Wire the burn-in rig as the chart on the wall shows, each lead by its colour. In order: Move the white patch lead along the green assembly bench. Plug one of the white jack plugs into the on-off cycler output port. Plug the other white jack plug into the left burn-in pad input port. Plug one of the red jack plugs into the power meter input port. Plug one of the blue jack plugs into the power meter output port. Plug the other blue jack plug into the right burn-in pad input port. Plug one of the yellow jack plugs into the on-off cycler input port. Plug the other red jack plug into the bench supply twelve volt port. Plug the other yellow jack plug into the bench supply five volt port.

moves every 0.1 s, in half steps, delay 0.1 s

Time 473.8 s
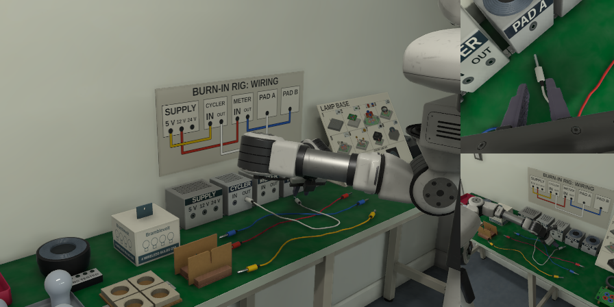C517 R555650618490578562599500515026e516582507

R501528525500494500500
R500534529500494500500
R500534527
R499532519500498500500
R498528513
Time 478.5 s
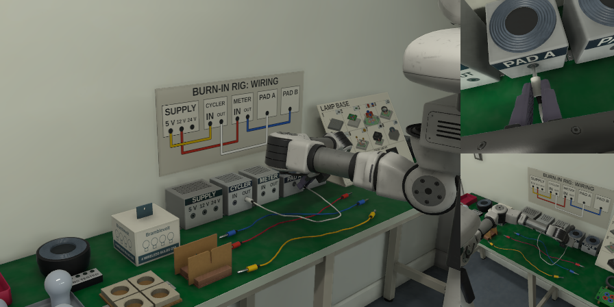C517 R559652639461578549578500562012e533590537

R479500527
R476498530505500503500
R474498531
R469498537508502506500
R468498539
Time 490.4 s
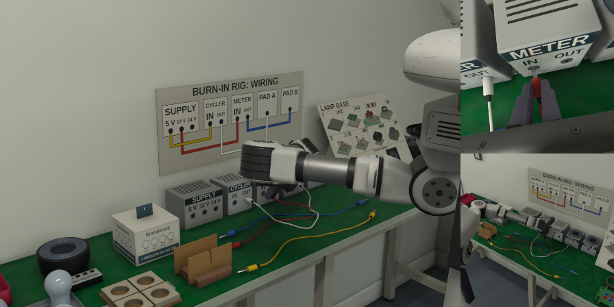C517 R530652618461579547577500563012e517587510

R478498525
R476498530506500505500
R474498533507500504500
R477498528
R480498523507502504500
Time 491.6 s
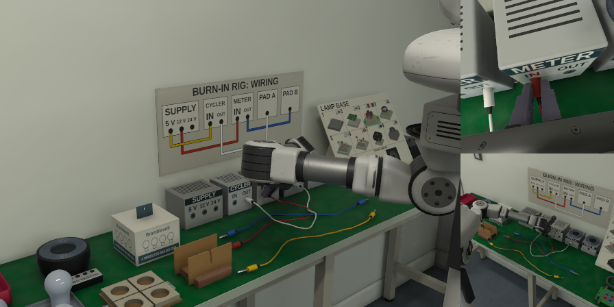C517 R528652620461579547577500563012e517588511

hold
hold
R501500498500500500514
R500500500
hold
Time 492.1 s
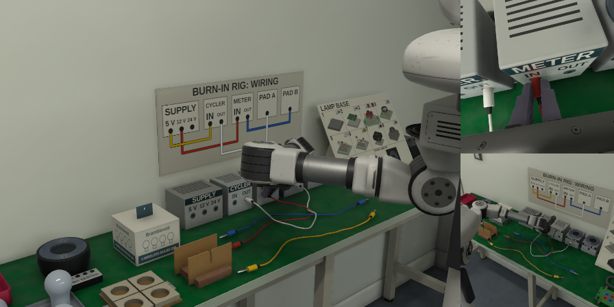C517 R528652620461579548578499563012e517588511

hold
hold
hold
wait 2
R505490494500496500500
R510480484500492500500
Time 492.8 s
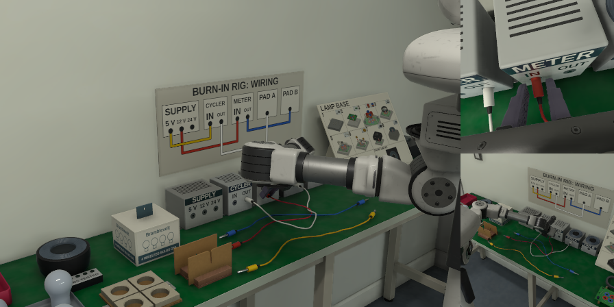C517 R528652620461579548577500563026e517588511

R513468475500484500500e499476498
R515464466500478500500e503470503
R512464463500472500500e504472505
R506470458500468500500e504482505
R495474457500462500500e501488502
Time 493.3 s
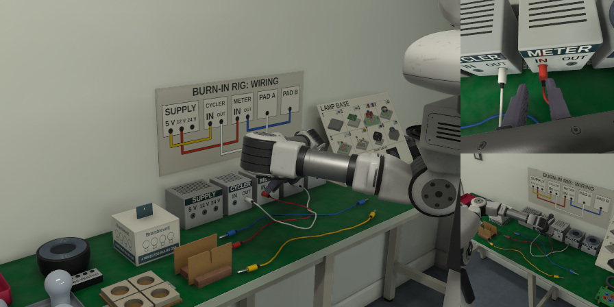C517 R531644613454579540565500576026e517583510

R489486455500460500500e504494507
R483494457500460500500e501500504
R479498458498460501500e501502504
R475502459500458500500e502504506
R474508462500458500500
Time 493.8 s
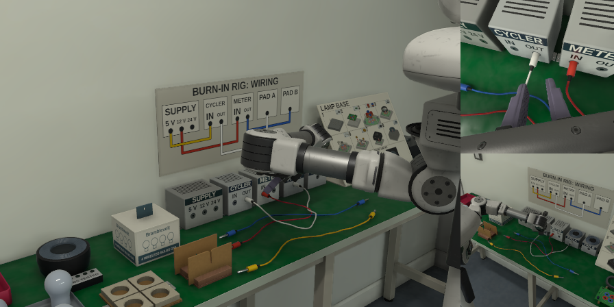C517 R527642601442579520532500595026e518582511

R470508463500460500500
R470510463498460501500
R467512462498460501500e501504504
R472514463500460500500e504480505
R470512463501460502500e507460508
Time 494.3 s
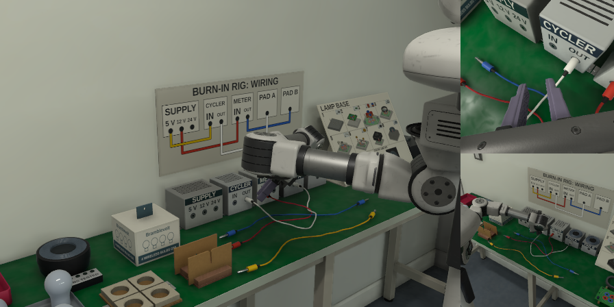C517 R520644592438579501501500600026e518583512

R472510463501458502500e510460512
R472508464500458500500e509464510
R474512464500460500500e506478506
R472510464500460500500e506476505
R472512463500460500500e506482506
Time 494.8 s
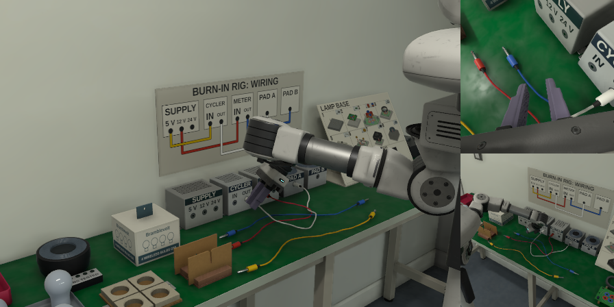C517 R513647582442578477463499593026e520574514

R474510464498462501500e502492501
R477510467498464501500e503494503
R481508472500470500500e503490503
R483506480500476500500e502490501
R489504485500482500500
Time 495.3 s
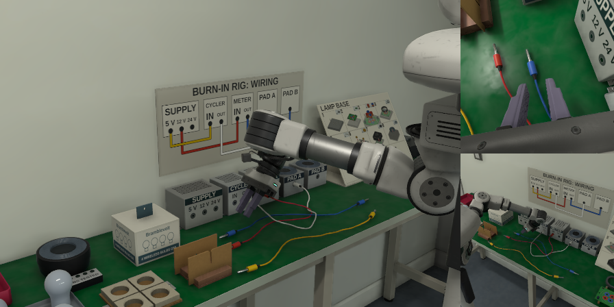C517 R507649575450578462439500579026e521572515

R493504490500486500500
R496504493
hold
hold
hold
R494506495
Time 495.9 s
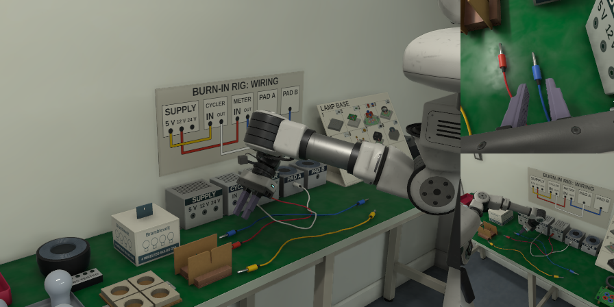C517 R506650573453578458433500574026e520572515

R488514489
R480526481
R474534477500498500500
R475536478
R483534484
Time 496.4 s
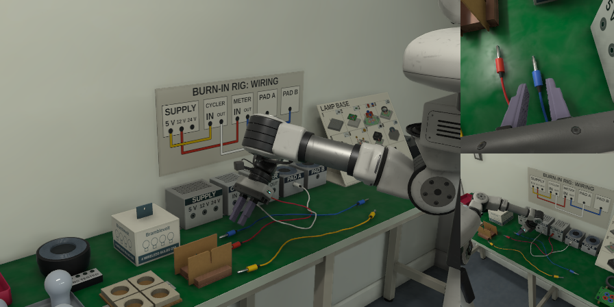C517 R502655569453578458432500574026e519575512

R489528491
R492522494
R495512497
R499506498
hold
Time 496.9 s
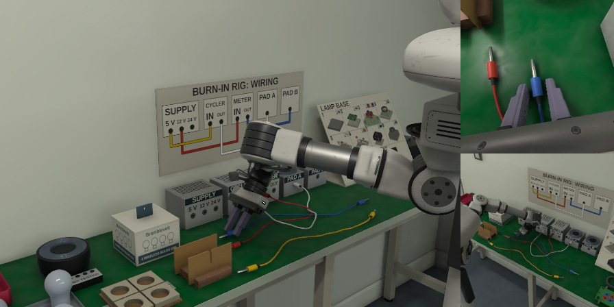C517 R500660567453578458432500574026e518577511

hold
R499502498500500500474
R499500498
hold
hold
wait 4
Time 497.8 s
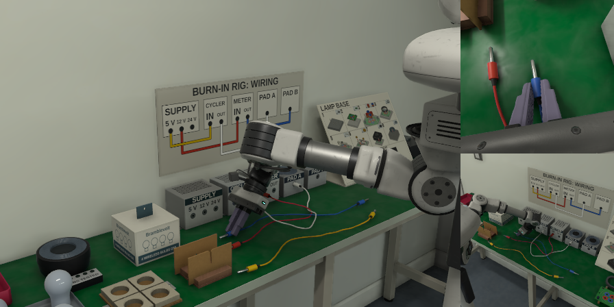C517 R500660567453578458432500574012e518577511

hold
R504488505500504500500
R507476508500510500500
R513462515500516500500
R518456519500522500500
R527452527500528500500
R533454532500534500500
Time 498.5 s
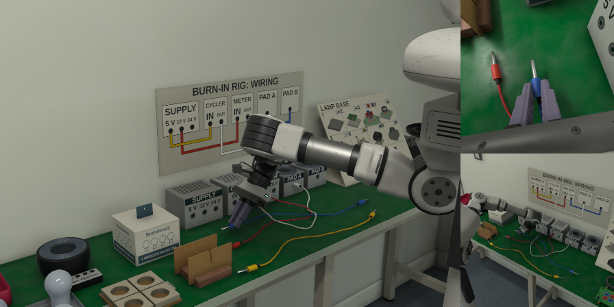C517 R502654570449578463440500580012e519572510

R538462536500538500500
R541470540500540500500
R546478540498540501500
R548488540498540501500
R550494541500540500500
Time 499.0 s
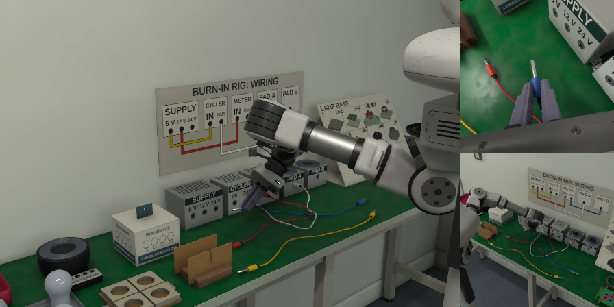C517 R511645579440577480469500595012e521564511

R552498541502540499500
R552500541501540498500
R552502541499540498500
R552502541500542500500
R554502540500542500500
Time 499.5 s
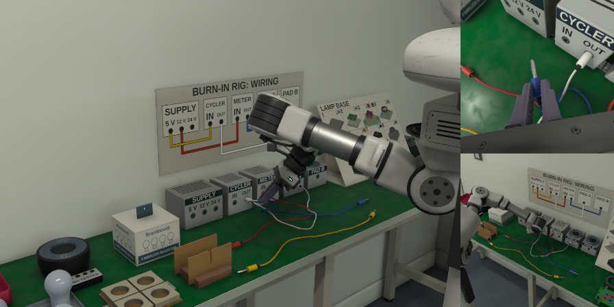C517 R525644590437578504507500600012e523562515

R553500538500540500500
R554500540500540500500
R552502541500540500500
R550506541500542500500
R542510544502542499500
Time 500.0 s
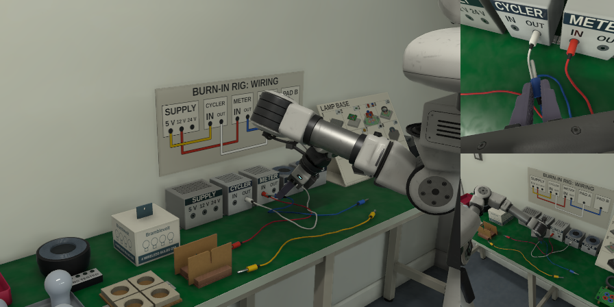C517 R537645599442578524538500592012e525562518

R537512545502540499500
R529516548500538500500
R520520546500536500500
R509522543500532500500e499512504
R501522537500526500500e499510502
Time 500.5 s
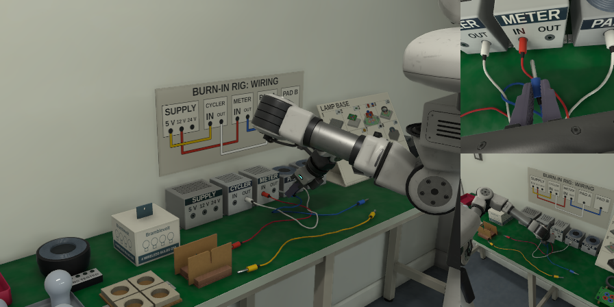C517 R546648611453578542567500574012e525564520

R496518528500518500500
R496514520500512500500
R497506511
hold
R500500500
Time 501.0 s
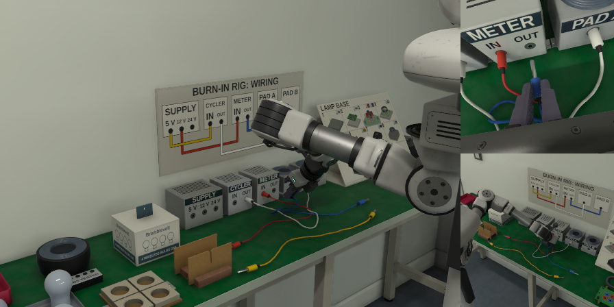C517 R546652617460578549578500563012e525567521

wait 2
R496500507500502500500
R491500513
R488500516
R488500516
R490500516
